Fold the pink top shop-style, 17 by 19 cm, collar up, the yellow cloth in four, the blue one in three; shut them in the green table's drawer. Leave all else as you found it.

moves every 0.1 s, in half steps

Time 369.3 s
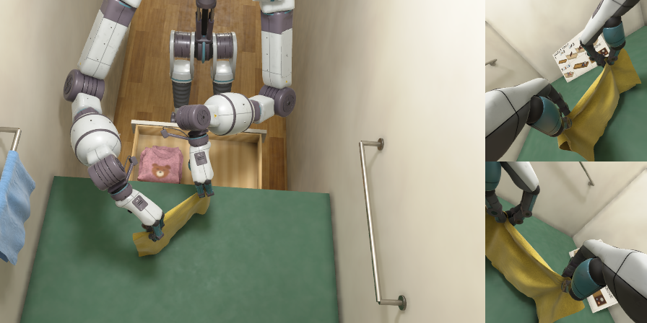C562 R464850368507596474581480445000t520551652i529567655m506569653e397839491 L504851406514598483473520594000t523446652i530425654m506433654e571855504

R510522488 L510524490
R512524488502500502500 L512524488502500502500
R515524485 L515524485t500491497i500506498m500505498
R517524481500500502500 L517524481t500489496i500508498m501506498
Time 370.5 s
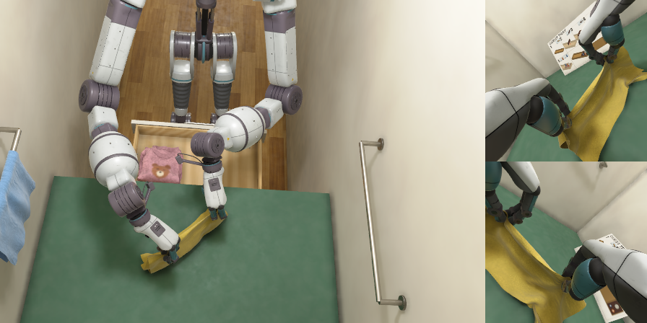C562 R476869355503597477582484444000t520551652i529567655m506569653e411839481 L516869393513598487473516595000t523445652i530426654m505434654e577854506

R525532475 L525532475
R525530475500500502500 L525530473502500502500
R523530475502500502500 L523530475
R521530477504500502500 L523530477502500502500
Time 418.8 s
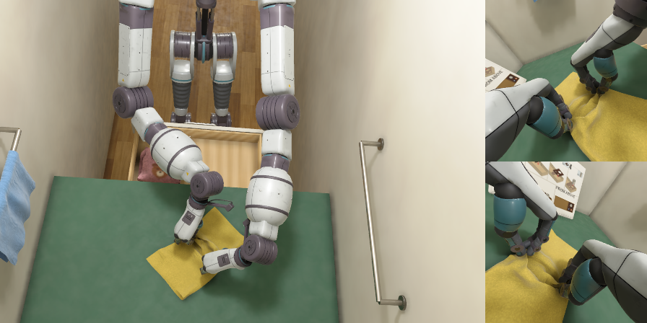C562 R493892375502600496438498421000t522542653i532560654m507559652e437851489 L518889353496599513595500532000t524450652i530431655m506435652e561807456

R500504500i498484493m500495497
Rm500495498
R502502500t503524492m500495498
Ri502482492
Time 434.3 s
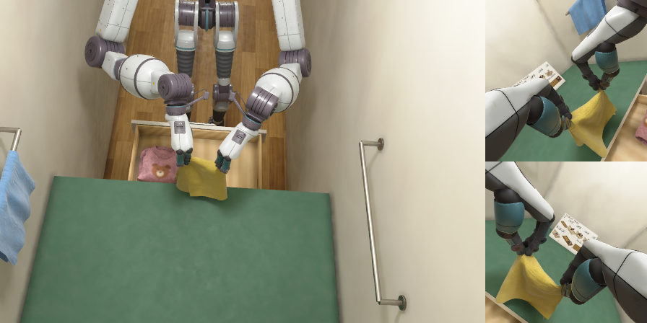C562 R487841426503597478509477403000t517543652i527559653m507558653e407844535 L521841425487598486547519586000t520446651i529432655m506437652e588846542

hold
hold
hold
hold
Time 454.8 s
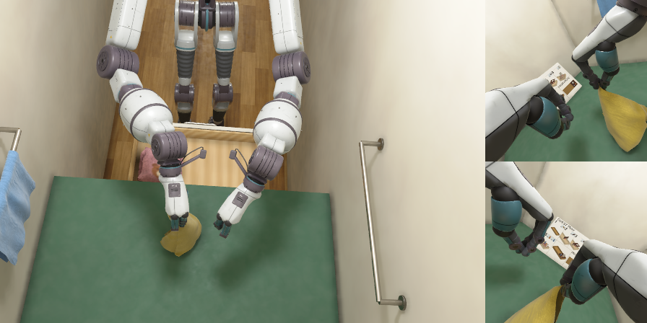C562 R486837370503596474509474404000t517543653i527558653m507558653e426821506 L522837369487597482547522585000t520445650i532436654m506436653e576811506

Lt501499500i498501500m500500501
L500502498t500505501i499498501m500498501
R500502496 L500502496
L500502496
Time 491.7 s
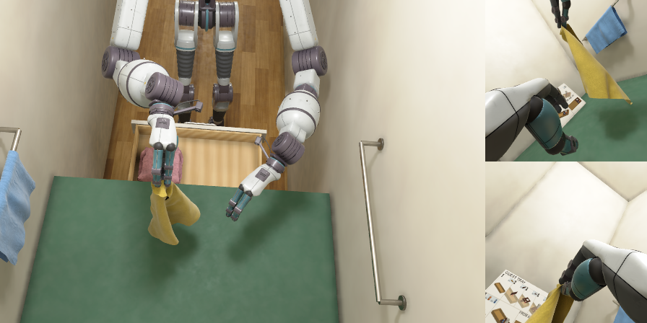C562 R477773377498564423499423436000t517545654i530559654m506565655e426829512 L533845388466582453548558566070t521487653i530397655m506397655e600835534

hold
L500500500
hold
hold
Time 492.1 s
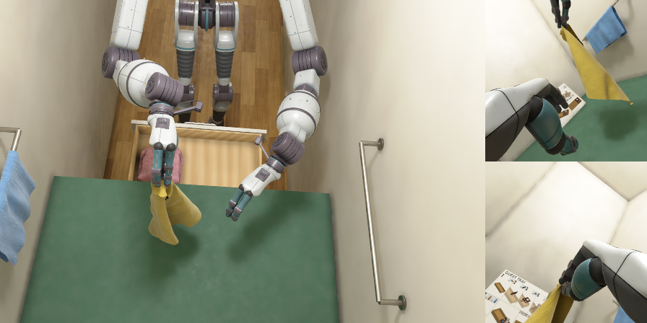C562 R477774377498564423499423436000t517545654i530559654m506565655e426829512 L533845388466582453548558566070t521487653i530397655m506397655e600835534

R500500500500496500500
R500500502502492502500
R498498502504490502500
R498498502504490502500
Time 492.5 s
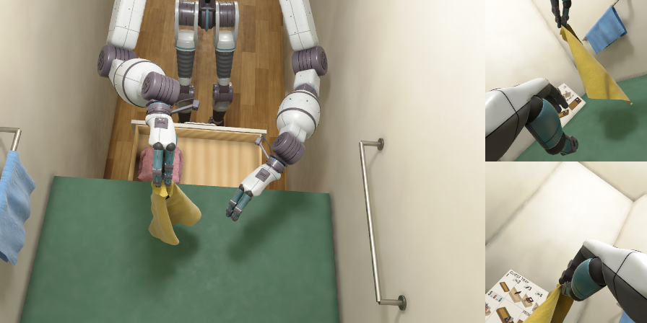C562 R477774377501565424503424435000t517545654i530559654m506565655e423828512 L534845388466582453548558566070t521487653i530397655m506397655e600835534

R500500500502488502500
R502500500502488502500
R500498500504488502500
R500498500504486502500
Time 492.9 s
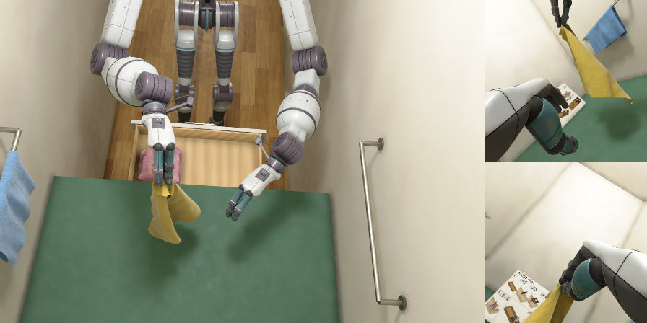C562 R477773377507567426511426434000t517545654i530559654m506565655e418825511 L534845388466582453548558566070t521487653i530397655m506397655e600835534

R500500500504486502500
R502500502504486502500
R502498502504484502500
R500498500504484502500
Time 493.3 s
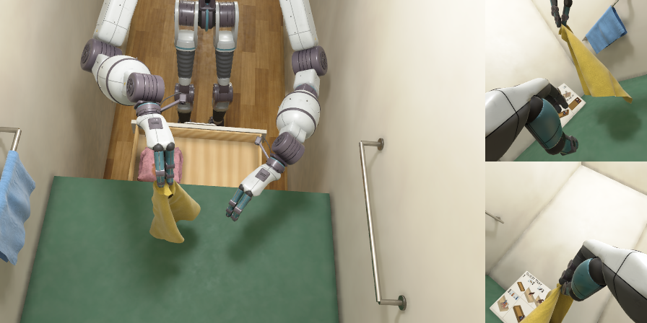C562 R478773378514569429519428434000t517545654i530559654m506565655e411821510 L533845388466582453548558566070t521487653i530397655m506397655e600835534

R500500500506484502500
R500500500506482502500
R500498500504482502500
R500498502504482502500
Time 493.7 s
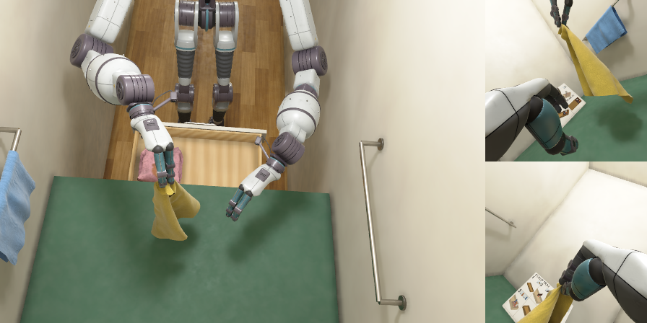C562 R478773378520571433528430434000t517545654i530559654m506566655e404815509 L533845388466582453548558566070t521487653i530397655m506397655e600835534

R500500502506482504500
R500498500506480504500
R502498500506480502500
R502498500506480502500
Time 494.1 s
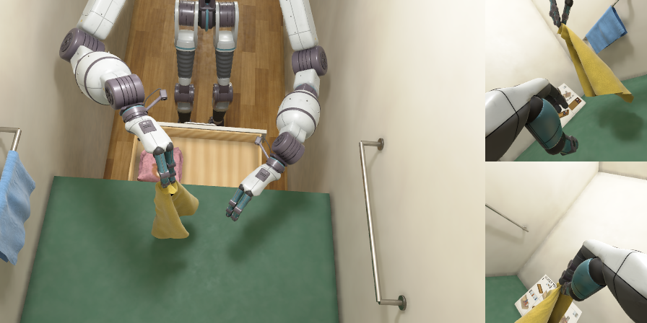C562 R479773378526575439539434436000t517545654i530559654m506566655e398808508 L533845388466582453548558566070t521487653i530397655m506397655e600835534

R502500500506480504500
R502498500506480504500
R502498500506480504500
R500498498506478504500
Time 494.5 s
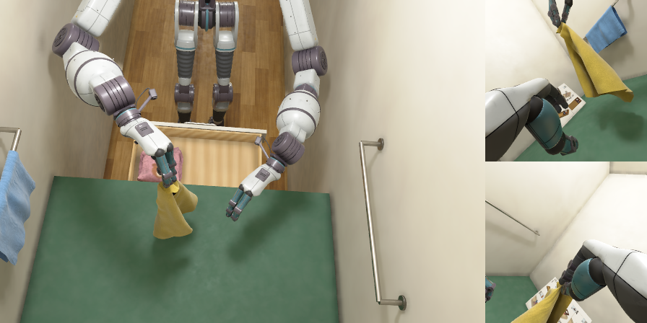C562 R479773379533578447552438441000t516545654i530558653m506566655e395802506 L533845388466582453548558566070t521487653i530397655m506397655e600835534

R502500500506478502500
R502498500506480502500
R502498500506480504500
R502498500506480504500
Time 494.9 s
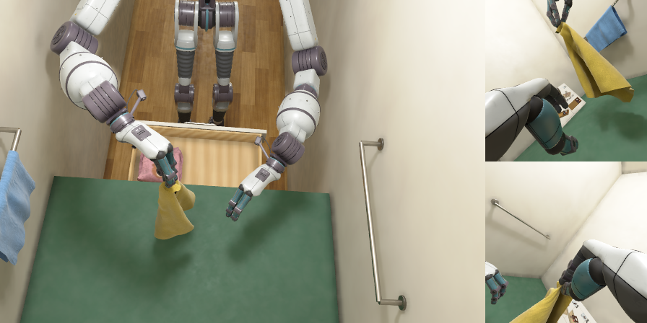C562 R480773379538581456562442447000t516545654i530558653m506566655e395797503 L533845388466582453548557566070t521487653i530397655m506397655e600835534

R502500500506482504500
R502500498506482504500
R502498498504482502500
R502500498504484502500
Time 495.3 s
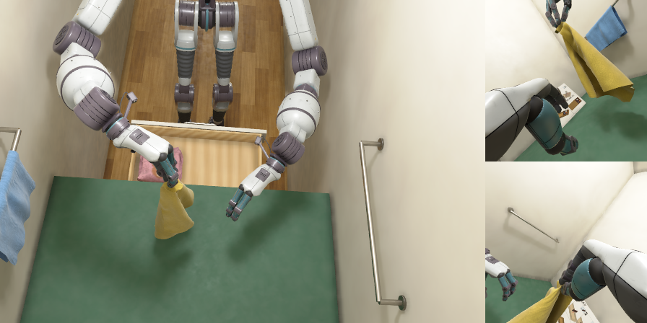C562 R481773379541583464569445454000t516545654i530558653m506566655e398793500 L533845388466582453548558566070t521487653i530397655m506397655e600835534

R502500500506484504500
R502498500506484504500
R502500500504486504500
R504500498504486504500
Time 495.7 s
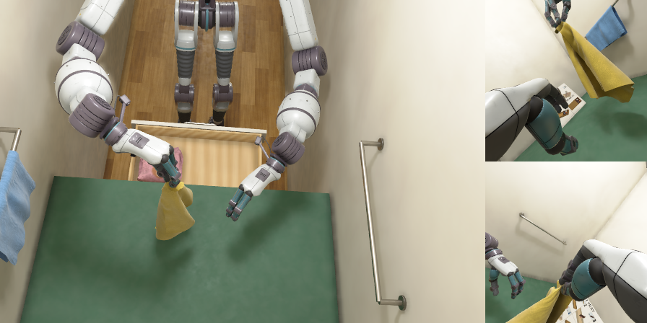C562 R481773379543586472577449461000t516545654i530558653m506566656e402789497 L533845388466582453548557566070t521487653i530397655m506397655e600835534

R502498498504486504500
R502498500504486502500
R502500500504488502500
R502500500504488504500
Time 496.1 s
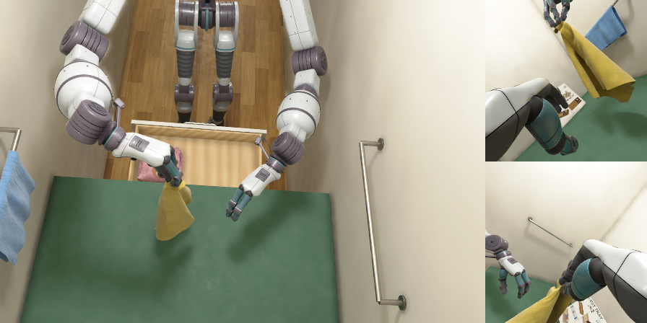C562 R482773380544587478581451467000t516545653i530558653m506566656e406785494 L533845388466582453548557566070t521487653i530397655m506397655e600835534

R502500500504488504500
R502498500504488502500
R502502498504490502500
R502498498504490502500
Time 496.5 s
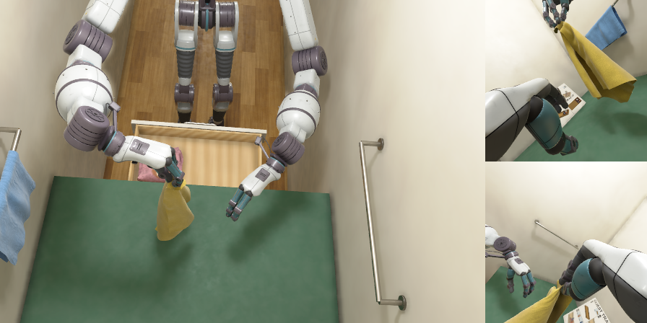C562 R482774380544588484584453473000t516545653i530558653m506566656e410781491 L533845388466582453548557566070t521487653i530397655m506397655e600835534

R502498500502492502500
hold
hold
hold
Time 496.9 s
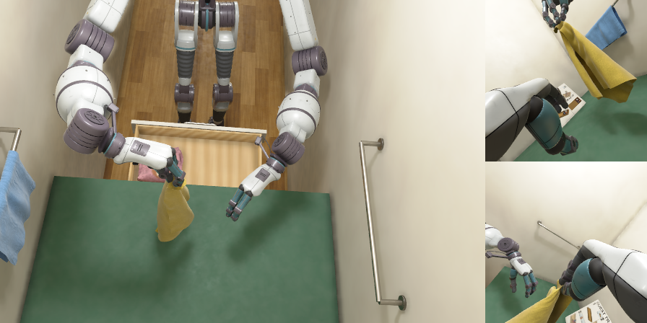C562 R482773380544589487585454475000t516545653i530558653m506566656e412779490 L533845388466582453548557566070t521487653i530397655m506397655e600835534

hold
hold
hold
hold
Le478516503
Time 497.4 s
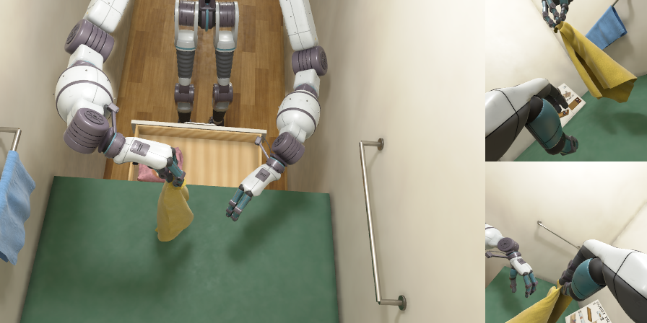C562 R482773380544589487585454475000t516545653i530558653m506566656e412779490 L533845388466582453548558566070t521487653i530397655m506397655e600835534

Le454530506
Le444534506
Le442530506
Le438526504
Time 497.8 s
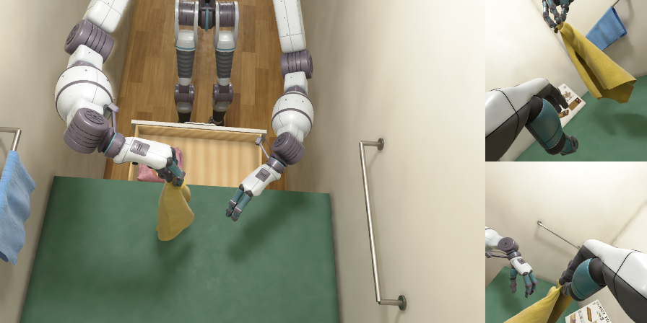C562 R482773380544589486585454475000t516545653i530558653m506566656e412779490 L533844388466582453548558566070t521487653i530397655m506397655e589841535

Le436524503
Le438520502
hold
hold
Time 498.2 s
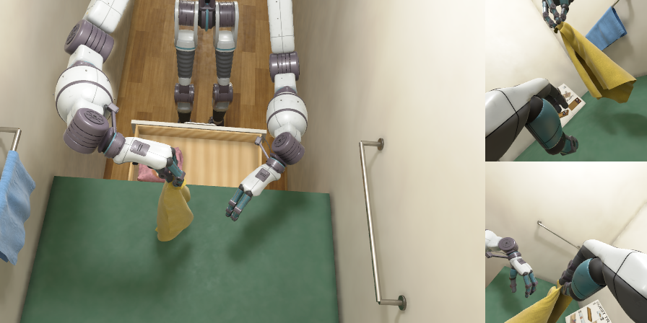C562 R482773380544589487585454475000t516545653i530558653m506566656e412779490 L533845388466582453548558566070t521487653i530397655m506397655e577845536

hold
hold
hold
hold
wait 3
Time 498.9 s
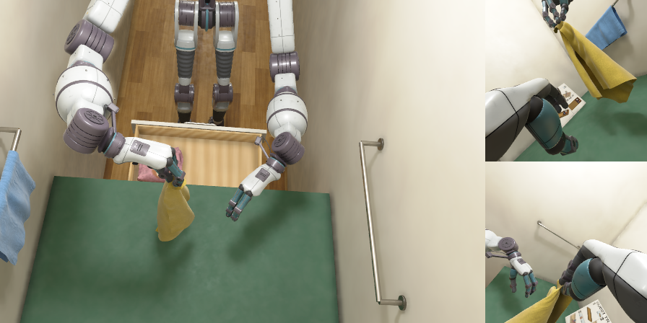C562 R482773380544589487585454475000t516545653i530558653m506566656e412779490 L533845388466582453548558566070t521487653i530397655m506397655e577845536

R502500498500506500500 L504500506502498500500
R502500494498512498500 L507502514504496498500e518502511
R502500494496514498500 L509504518506496496500e528500511
R504498496496514498500 L511502518506496496500e530500509
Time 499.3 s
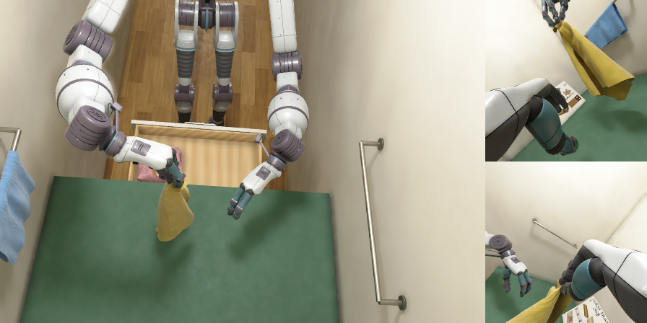C562 R483773379543588482583453470000t516545653i530558653m506566656e410781491 L535845390469584455548555568070t521487653i530397655m506397655e581845538

R504502494498514498500 L511502520508496496500e522502511
R504504492498514498500 L511504520508494496500
R504498492496516498500 L511500520508494496500
R504502494496516498500 L513504525510494494500
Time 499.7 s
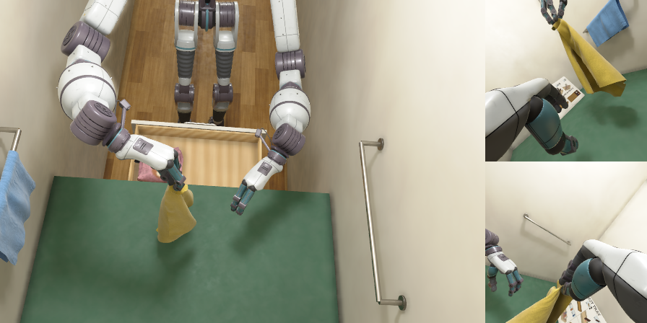C562 R484773377542588477580452463000t516545653i530558653m506566656e407785493 L537845394472586458546550573070t521487653i530397655m506397655e584846540

R504502494496518498500e479516513 L515504527510494494500
R504498494494518498500 L517502527510494494500
R504500492494518496500 L517502529510494494500
R506502492496520496500 L515504529510492494500
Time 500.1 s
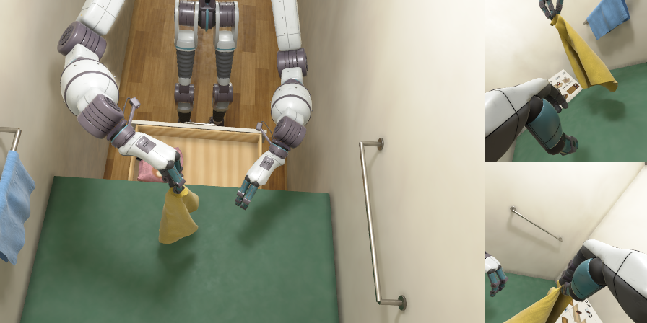C562 R485773375540586468572449453000t516545653i530558653m506566656e404788495 L541847401478591464545542579070t521487653i530397655m506397655e586848543

R508502490496522498500 L515506529512492494500
R506498490494522498500 L517504529512494494500
R506502490494522496500 L517504527510494492500
R506504490496524496500 L515504527510494492500
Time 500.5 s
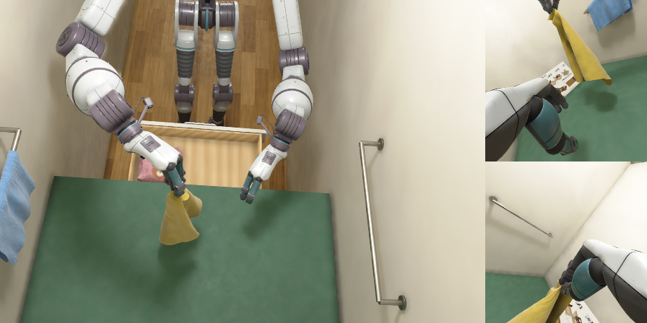C562 R486773373536584460564446445000t516545654i530558653m506566656e402791497 L544848407483594470542534584070t521487653i530397655m506397655e588849546

R508502490494524498500 L515504527510494494500
R508500490494524498500 L515502525510494496500
R510502488494524498500 L513504523510494496500
R510502488494526498500 L511504520508494494500
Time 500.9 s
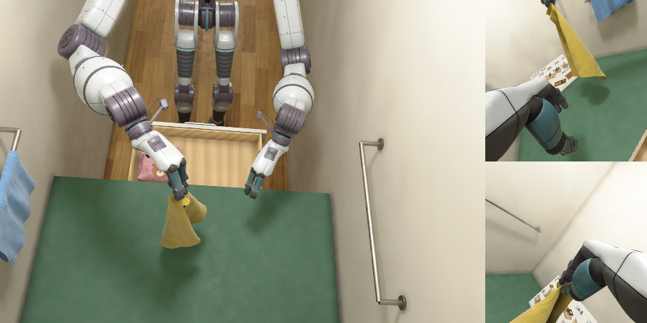C562 R487774370529582450550442436000t516545654i530558653m506566656e403794498 L548849413489597477539526589070t521487653i530397655m506397655e590849548

R510500488494526496500 L511504518508494494500
R508502488494526496500 L511504518508496496500
R508502488494526498500 L509502516506496496500
R508500488494526498500e532520497 L509502514506496496500
